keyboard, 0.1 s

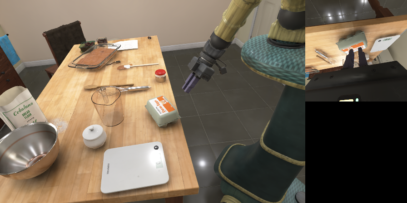R 101 440 626, -57 80 -19, 25 -5 -97, 14. Camera 1461, -5 62 78, 100 9 0

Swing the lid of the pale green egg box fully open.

> a5 f11 w9 i1 q3 j2
